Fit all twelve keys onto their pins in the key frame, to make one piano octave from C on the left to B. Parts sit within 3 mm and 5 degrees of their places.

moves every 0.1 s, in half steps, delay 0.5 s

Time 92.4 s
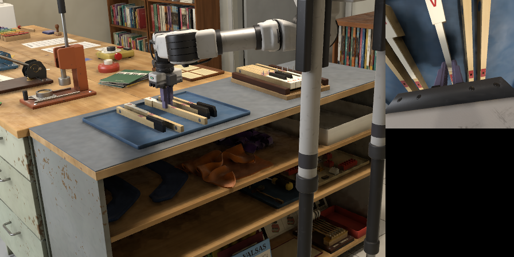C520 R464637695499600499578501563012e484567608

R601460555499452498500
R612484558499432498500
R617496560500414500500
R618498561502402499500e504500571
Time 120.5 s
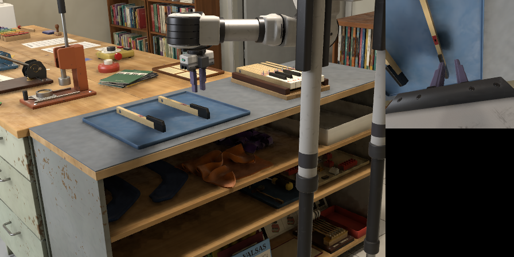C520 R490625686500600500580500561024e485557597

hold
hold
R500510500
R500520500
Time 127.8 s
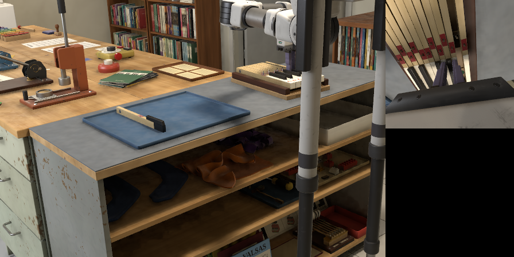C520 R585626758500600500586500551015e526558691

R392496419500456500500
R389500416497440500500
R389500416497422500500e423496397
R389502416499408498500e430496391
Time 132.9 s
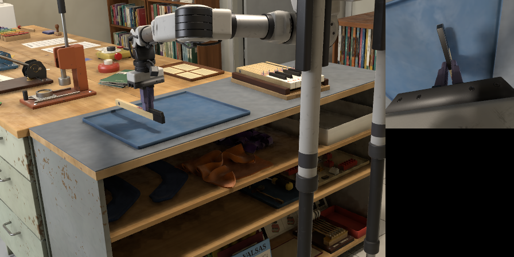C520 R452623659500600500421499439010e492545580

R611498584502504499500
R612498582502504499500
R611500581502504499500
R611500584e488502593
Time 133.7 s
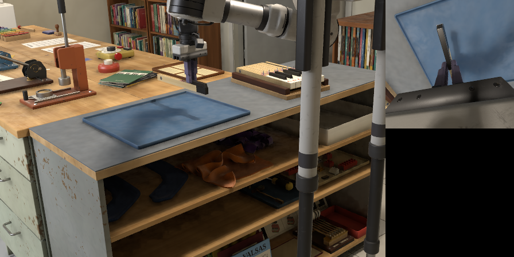C520 R492613689500600499419499441010e488537604

R611500584
R610498582502504499500
R611498581
R611498584503504500500
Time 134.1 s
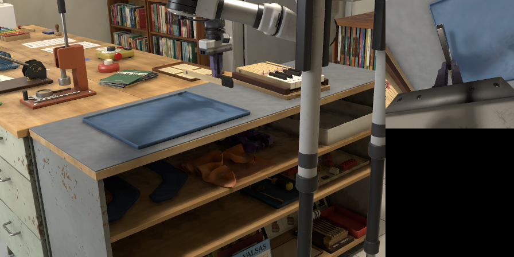C520 R515614705500600499418500443010e488537625

R611500584503504500500
R610500582
R611500581502502499500
R611500584
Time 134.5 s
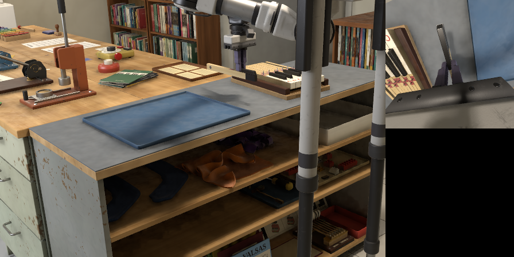C520 R537613722500600499416499446010e494537650

R610500582501502502500
R605500580501502502500
R593504570
R576508556
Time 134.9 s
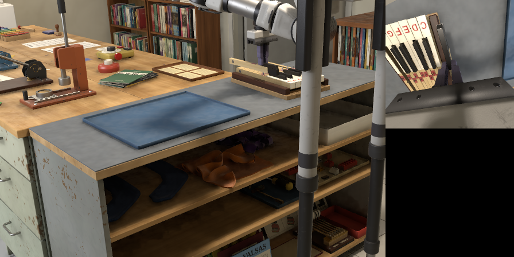C520 R559614739500600499415500447010e507539672

R549512537
R524512521
R508510509
R501506504
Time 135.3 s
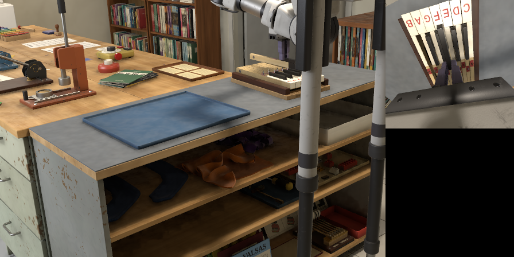C520 R581614755500600499415499448010e526543689

R498504501
hold
hold
hold
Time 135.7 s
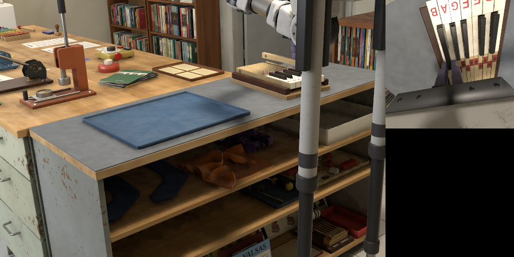C520 R591616762500600499415500448010e534545694

R498500501
R498504501
R498506501
R500508500
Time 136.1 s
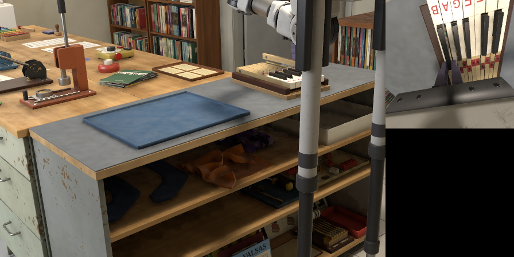C520 R591617762500600500415500448010e534546694

R500508500
R500510500
hold
hold
R500500500
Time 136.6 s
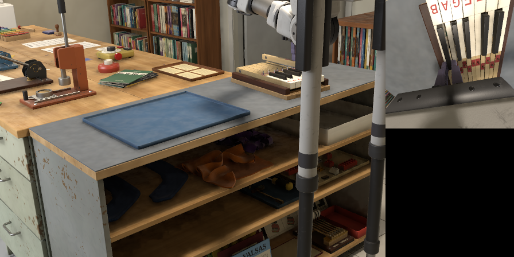C520 R590618762500600500415500448010e533546694

hold
hold
hold
R497502500501502502500
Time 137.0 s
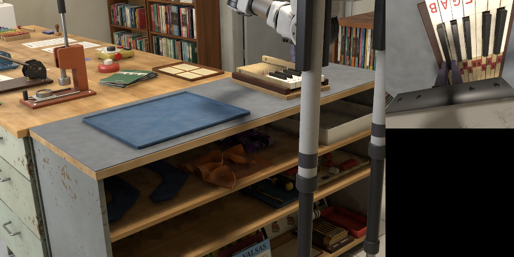C520 R590619762500600500415500448010e533547694

R499506498504502502500
R499512498505500503500
R500518500
R500522500501500502500
R500524500
R498522501499500498500
R498516501496500498500
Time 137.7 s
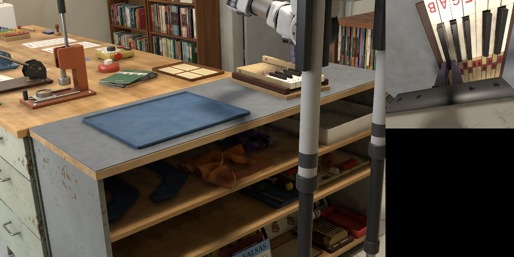C520 R590621762499600502414500449010e533547694

R498510501496500498510
R498504501497500500505
hold
hold
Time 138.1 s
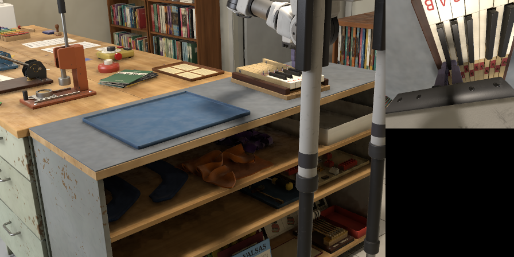C520 R590625762499600502414500449010e533549694

hold
hold
hold
hold
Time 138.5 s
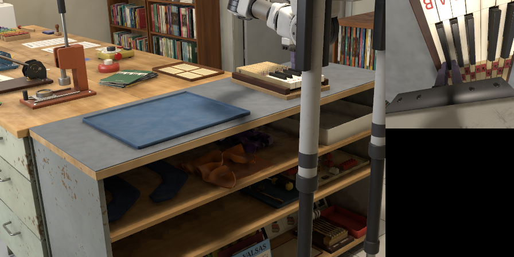C520 R590626762500600500414500449011e534550695

R502490499
R502476499
R502452496
R503432492500500500540
R513414475500500500540
R524408458500500500540
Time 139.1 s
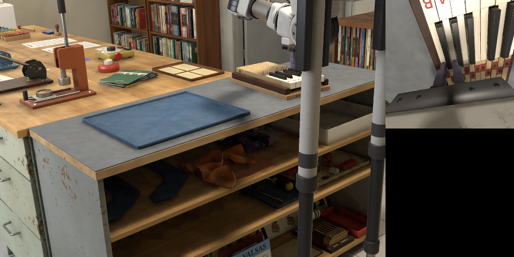C520 R590626762500600499414500449015e534550695

R529420448500500500540
R529440451500500500540
R522462462497500500540
R513478475497500500540
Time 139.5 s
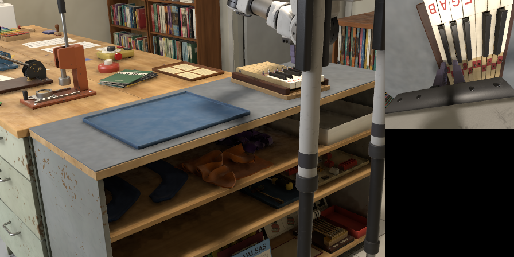C520 R591616761500600500414500449015e533543693

R508490488500500500540
R502496496500500500529
hold
hold
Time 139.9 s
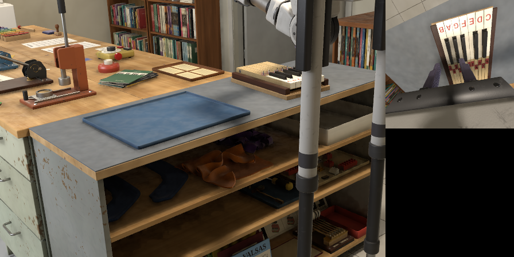C520 R596601752500600500414500449059e531535690

hold
hold
hold
hold
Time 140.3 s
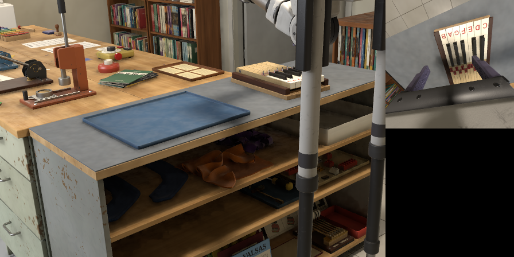C520 R597599749500600500414500449110e531534689

hold
hold
hold
hold
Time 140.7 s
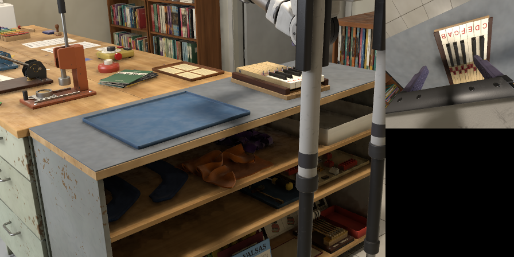C520 R597599749500600500414500449110e531534689

hold
hold
hold
hold
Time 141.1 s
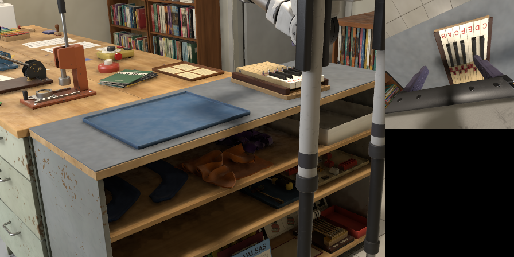C520 R597599749500600500414500449110e531534689

done
